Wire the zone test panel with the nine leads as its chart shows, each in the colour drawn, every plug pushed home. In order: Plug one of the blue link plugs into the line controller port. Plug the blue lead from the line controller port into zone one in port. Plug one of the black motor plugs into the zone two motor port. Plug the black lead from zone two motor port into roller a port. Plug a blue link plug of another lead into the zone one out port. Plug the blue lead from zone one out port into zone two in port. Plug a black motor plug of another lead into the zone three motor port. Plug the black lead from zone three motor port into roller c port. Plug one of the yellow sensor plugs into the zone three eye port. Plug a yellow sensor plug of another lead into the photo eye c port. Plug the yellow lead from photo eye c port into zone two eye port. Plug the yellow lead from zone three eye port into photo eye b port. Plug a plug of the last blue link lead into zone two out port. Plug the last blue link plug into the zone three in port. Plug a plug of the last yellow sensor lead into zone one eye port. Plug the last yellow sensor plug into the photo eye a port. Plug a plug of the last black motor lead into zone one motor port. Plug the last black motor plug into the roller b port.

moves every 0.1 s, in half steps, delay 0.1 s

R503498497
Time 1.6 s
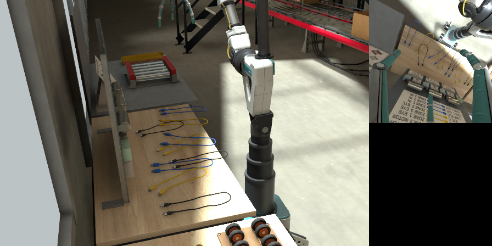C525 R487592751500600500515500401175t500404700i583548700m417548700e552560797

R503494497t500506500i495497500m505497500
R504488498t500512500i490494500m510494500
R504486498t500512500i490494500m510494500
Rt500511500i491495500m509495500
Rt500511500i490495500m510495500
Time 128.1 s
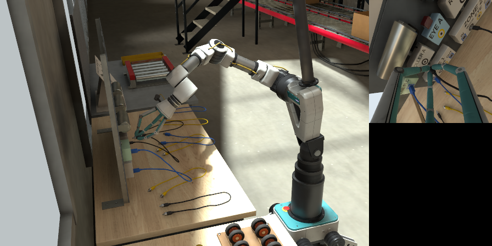C525 R442689635424562482560578514008t500492698i510505699m489505699e535626728

hold
hold
Rt500502500m518495494
R498498496
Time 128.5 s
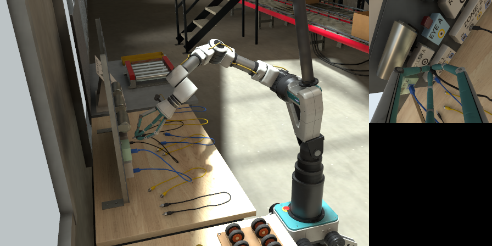C525 R442689636424562482560578514008t500492698i510505699m489505699e535626728

R490498496
R483498496501500497500
R483498496
R485498495m518496493
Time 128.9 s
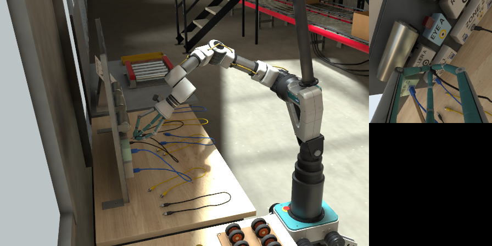C525 R439689635424563482561578514008t500492698i510505699m489505699e534628727

R490498496
R490496496
R492496497i483497494
R492496497
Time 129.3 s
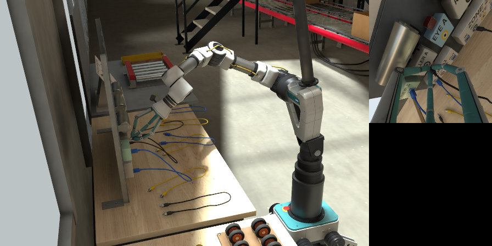C525 R437689635424563482561578515008t500492698i510505699m489505699e534629726

hold
Rm518495493
hold
hold
hold
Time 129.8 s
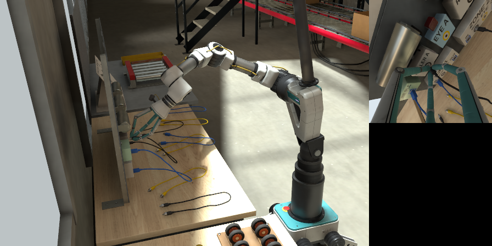C525 R436689635424563482561578514008t500493698i510506699m489506699e533630725

Rt500506497i475492489m527490488
R499500498t500507497i473492488m528489487
R495500498m528489487
Ri474493489m526491488
R493498499
R490498497t500505499m527491489
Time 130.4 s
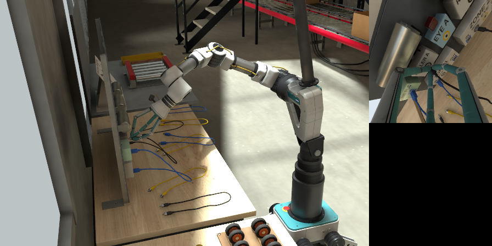C525 R436689634424563482561578514006t500495697i510506698m489506698e533630725

hold
R493500499t500504499
hold
Rt500503499
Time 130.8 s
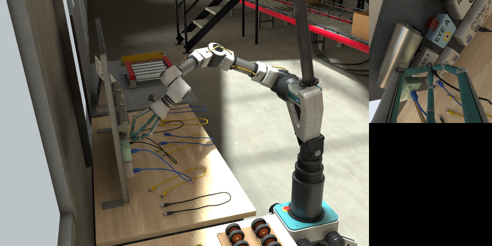C525 R436689634425563482561578515006t500496697i510507699m489507699e533630725

hold
Rm527490488
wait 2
R499500498t500502499i486496495m514495495
R502498499t500499500i500500501m500500501
R506498498i501500500m499500500
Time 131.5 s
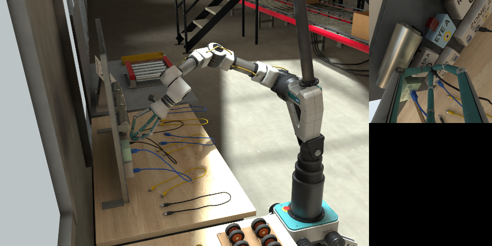C525 R436689634424563482561578515007t500495697i510507699m489507699e533630725

R508496499
Rt500499500i500500499m500500499
Rt500498500i500501499m499501499
Rt500496500i502502500m498502500
